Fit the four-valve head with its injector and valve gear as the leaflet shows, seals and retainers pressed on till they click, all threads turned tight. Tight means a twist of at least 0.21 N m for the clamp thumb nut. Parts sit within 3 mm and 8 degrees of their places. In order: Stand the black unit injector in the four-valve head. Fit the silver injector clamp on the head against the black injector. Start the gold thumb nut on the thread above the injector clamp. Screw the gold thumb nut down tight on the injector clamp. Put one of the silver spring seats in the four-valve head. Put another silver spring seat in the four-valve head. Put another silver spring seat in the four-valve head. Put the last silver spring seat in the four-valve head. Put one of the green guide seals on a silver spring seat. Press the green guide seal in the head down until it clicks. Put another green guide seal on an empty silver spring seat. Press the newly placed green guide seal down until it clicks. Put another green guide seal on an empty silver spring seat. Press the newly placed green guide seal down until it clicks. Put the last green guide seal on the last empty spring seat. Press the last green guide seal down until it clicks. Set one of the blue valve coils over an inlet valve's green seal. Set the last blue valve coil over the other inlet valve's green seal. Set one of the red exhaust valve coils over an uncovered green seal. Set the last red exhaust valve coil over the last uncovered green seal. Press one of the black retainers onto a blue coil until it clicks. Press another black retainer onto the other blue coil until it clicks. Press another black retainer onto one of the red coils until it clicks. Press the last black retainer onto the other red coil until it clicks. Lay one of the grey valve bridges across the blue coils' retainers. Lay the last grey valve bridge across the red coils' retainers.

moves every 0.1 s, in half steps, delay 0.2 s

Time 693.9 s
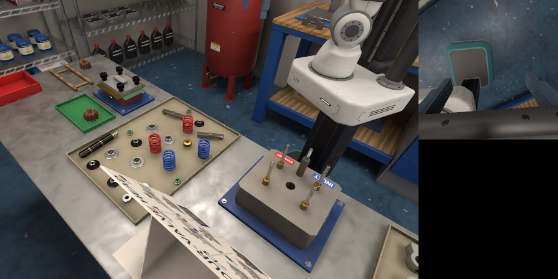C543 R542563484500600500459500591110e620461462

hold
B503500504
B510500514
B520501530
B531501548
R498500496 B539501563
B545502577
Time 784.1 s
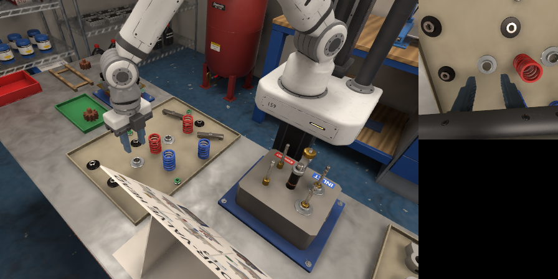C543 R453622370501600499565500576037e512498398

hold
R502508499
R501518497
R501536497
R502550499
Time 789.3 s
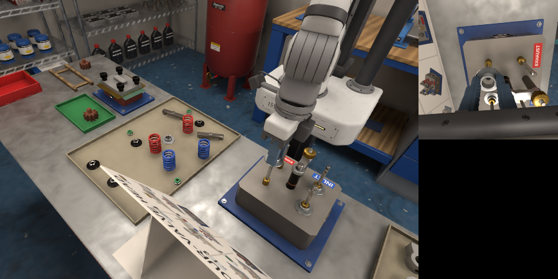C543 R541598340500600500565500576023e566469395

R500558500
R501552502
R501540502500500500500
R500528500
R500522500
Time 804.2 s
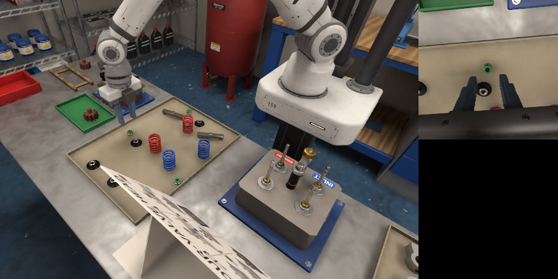C543 R441626401500600500565500576033e505500415

R499550498
R500544500
R500532500
R500522500
R500510500
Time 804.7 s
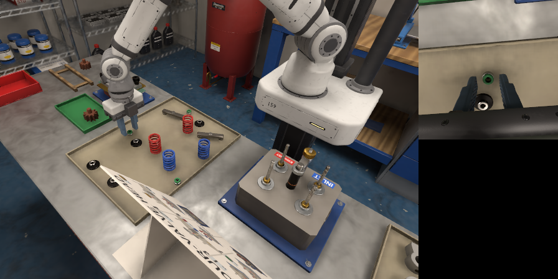C543 R441637401501600500565500576033e500507413

hold
hold
hold
R500500500500500500467
hold
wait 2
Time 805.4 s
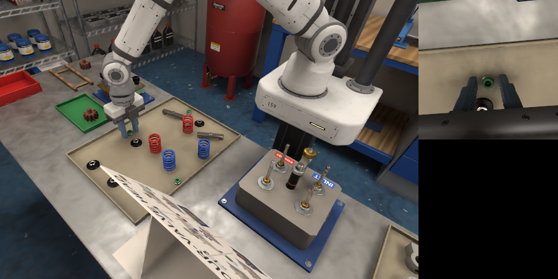C543 R441638401500600500565500576031e499508413

hold
hold
R500494500
R500482500
R502464499
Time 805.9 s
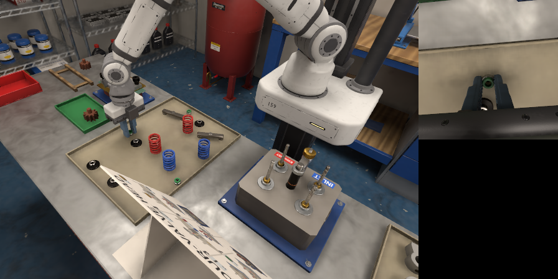C543 R441638401500600500565500576017e499508413

R507444497
R526436484
R553440466
R577450448
R595456438
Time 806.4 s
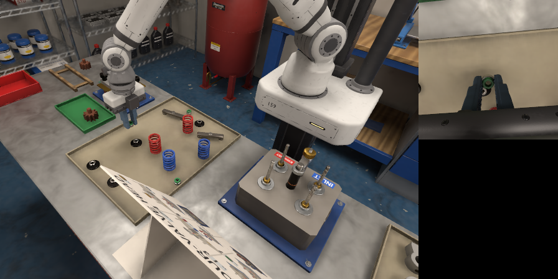C543 R447625397500600500565500576017e507497412

R603460432
R605462431
R603464432
R603462432
R603462432
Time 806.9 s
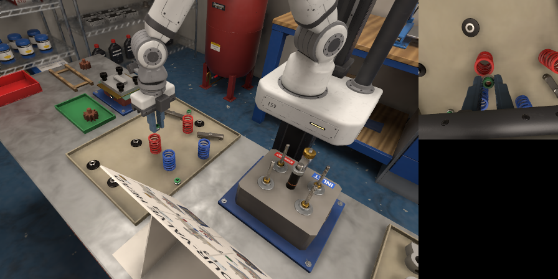C543 R473614380500600500565500576017e526483404

R605462431
R604464429
R604462429
R602462430
R603462432
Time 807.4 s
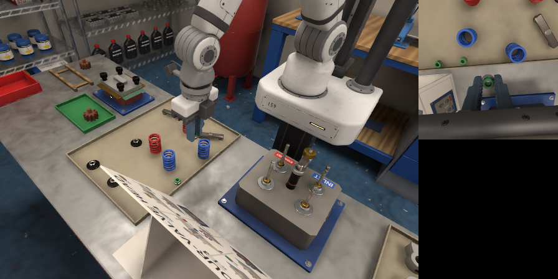C543 R501604362500600500565500576017e546473400

R605464431
R604462429
R604462429
R604462429
R604462429
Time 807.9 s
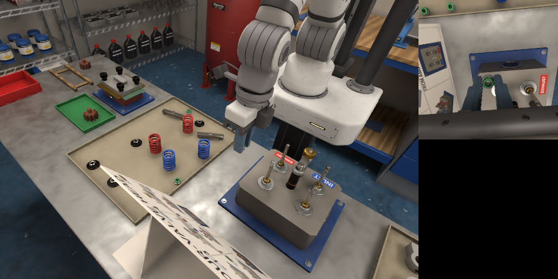C543 R531593343500600501565500576017e562468398

R603462428
R597472433
R586486442
R564510456
R536536473
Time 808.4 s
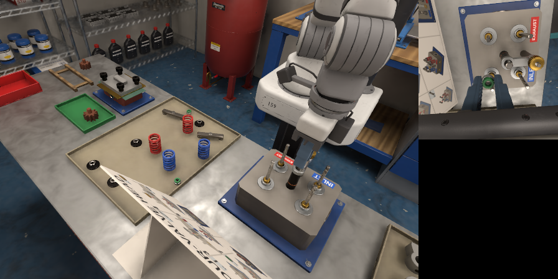C543 R554587328500600501565500576017e573468396

R516546486
R505540496
R502524499
hold
hold
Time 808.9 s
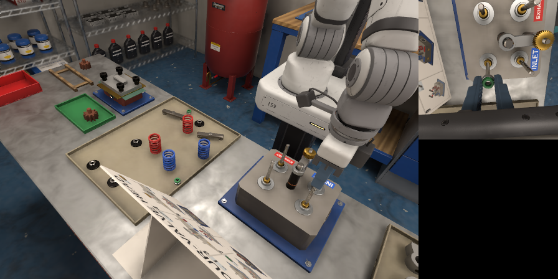C543 R560596324500600500565500576017e573471388

hold
R500502500
R499506498
R499512498
R500516500
R501520502
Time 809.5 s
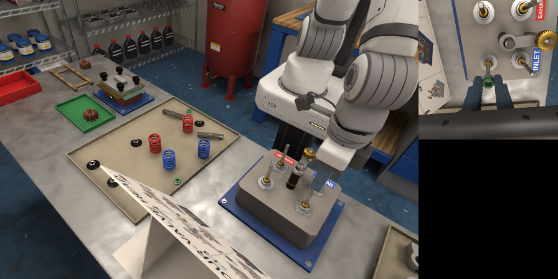C543 R560597324500600500565499576017e573472387

R501518502
R500512500
hold
hold
hold
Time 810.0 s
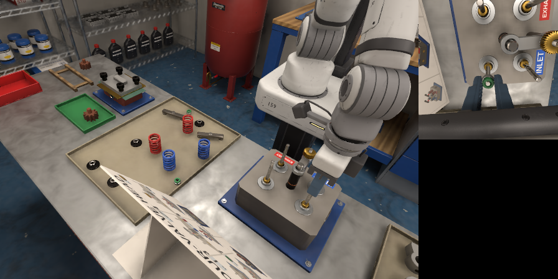C543 R560601324500600500565500576017e572473384

R500510500
R500526500
R500544500
R500554500
R500550500
R500540500
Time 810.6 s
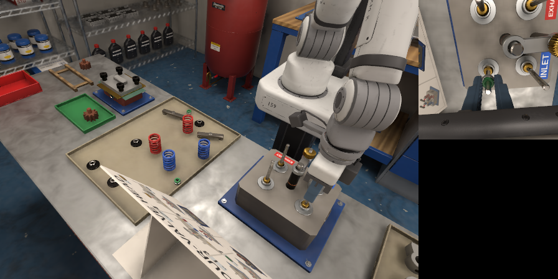C543 R560609324500600501565499576017e571476378

R501528502
R501522502
R501524502
hold
hold
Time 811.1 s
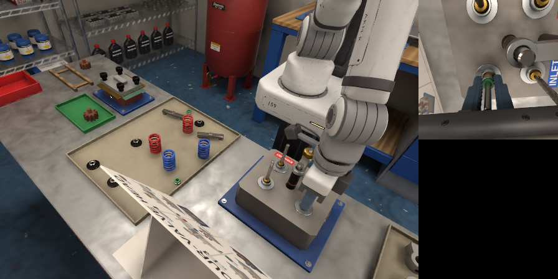C543 R560614324500600500565500576017e570479375

hold
R501508502
R501502502502500499510
R501500502502500499509
hold
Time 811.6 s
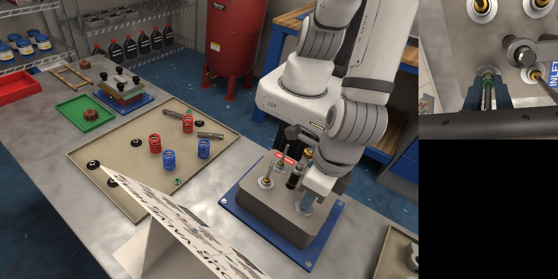C543 R560614324500600500565500576017e570479375

hold
R500496500
R500490500
R500482500
R498476501
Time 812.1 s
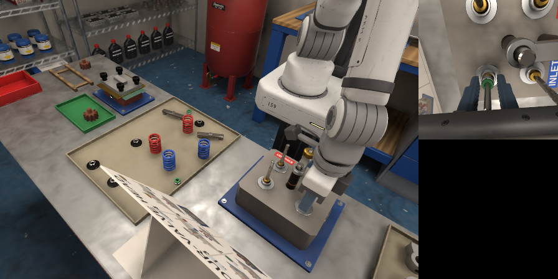C543 R560613324500600501565499576026e570479375

R498478501
R500486500
hold
hold
R500500500500500500485
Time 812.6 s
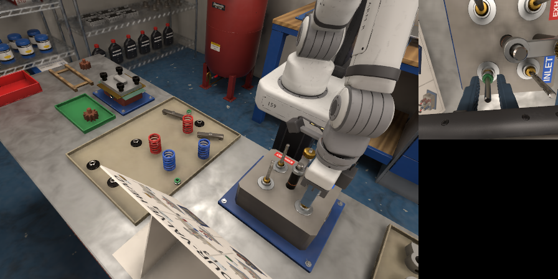C543 R560609324500600501565499576026e571477378

hold
hold
hold
hold
R500506500
R500514500
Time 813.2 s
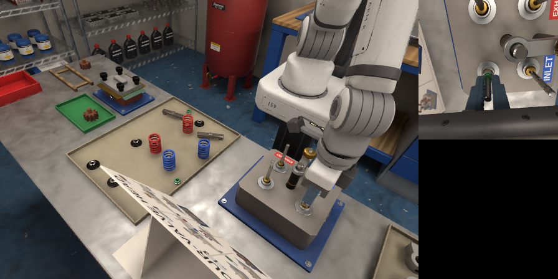C543 R560609324500600501565499576011e571477378

R501518502
R501524502
R501530502
R501536502
hold
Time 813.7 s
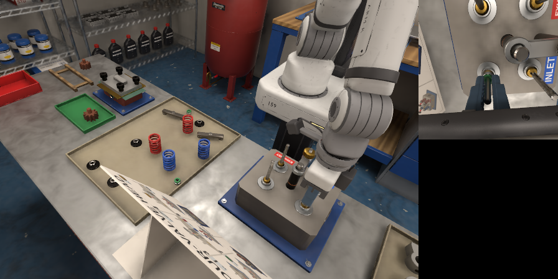C543 R560611324500600500565500576011e571477377

hold
R501524502
R501508502
R501478502
R498444501
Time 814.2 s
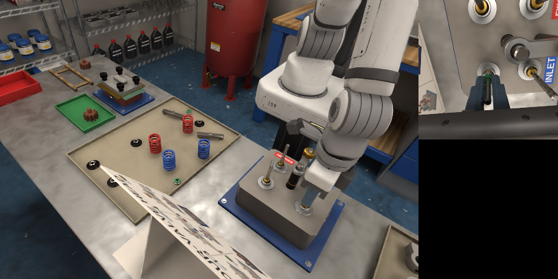C543 R560610324500600501565499576011e571477377

R496416502
R487420501498500501521
R465454500
R437490502
R407518502
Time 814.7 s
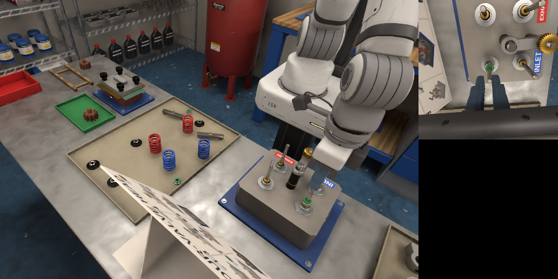C543 R556595324500600500565500576014e572471388

R387532502
R378538506
R376540512
R376542522
R381544533
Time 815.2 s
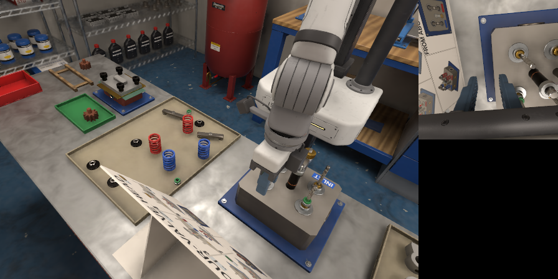C543 R528602326501600500565499576032e557477383

R388546548
R393548561
R403548572
R412546579
R428540574
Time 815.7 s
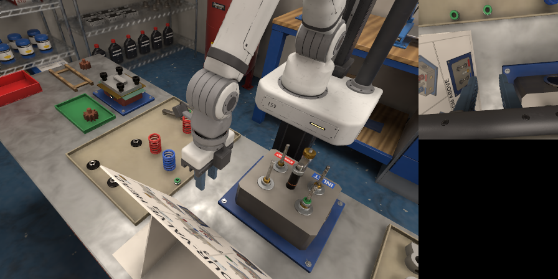C543 R499615339501600500565500576032e538485383

R444532560
R463522540500500500500
R476512526
R488506512
R497502503
